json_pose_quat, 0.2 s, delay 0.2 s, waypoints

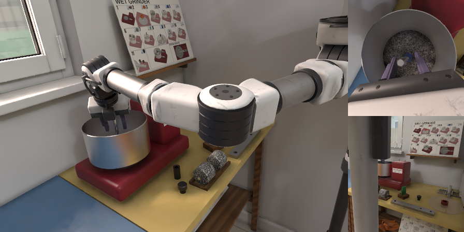R 866 40 191, 19 -40 -90, -90 -43 0, 46. Base. Camera 447 638 498, 31 -87 -38, -95 -30 -8
{"arm": {"position": [0.866, 0.040, 0.191], "rotation": [0.120, 0.823, -0.521, 0.192], "gripper": 0.046}, "base": [0.000, 0.000, 0.000]}

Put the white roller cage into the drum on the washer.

{"arm": {"position": [0.866, 0.040, 0.251]}}
